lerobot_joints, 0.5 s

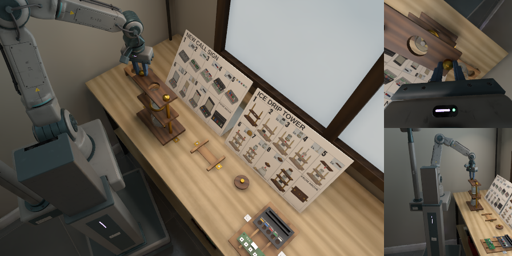R joints 4 19 -71 121 23 54 131, 218 -353 278, 0 -1 -100, 63 77 -1, 25. Torso joints 569. Base. Camera -584 -202 1095, 49 -23 -84, -43 -90 -1
{"j1.pos": 4.4, "j2.pos": 19.2, "j3.pos": -71.5, "j4.pos": 121.0, "j5.pos": 22.6, "j6.pos": 54.4, "j7.pos": 131.1, "grip.pos": 23, "t1.pos": 568.7, "forward.pos": 0.0, "left.pos": 0.0, "turn_left.pos": 0.0}

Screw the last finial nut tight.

{"j1.pos": 2.4, "j2.pos": 21.8, "j3.pos": -74.9, "j4.pos": 121.2, "j5.pos": 25.8, "j6.pos": 55.2, "j7.pos": 139.6, "grip.pos": 0, "t1.pos": 569.5, "forward.pos": 0.0, "left.pos": 0.0, "turn_left.pos": 0.0}
